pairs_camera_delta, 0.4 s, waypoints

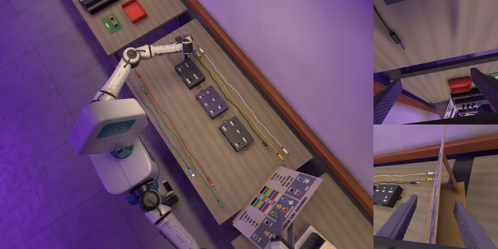R 441 429 1119, 32 -58 75, 67 70 25, 68. L -76 -519 1563, -30 -41 86, -89 46 -9, 128. Base. Camera 1459, -6 -31 -95

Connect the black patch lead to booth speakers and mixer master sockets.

R: position x=-1 y=-20 z=-56 rotation rx=-1.1 ry=-0.6 rz=-1.3 | L: position x=+0 y=-1 z=+0
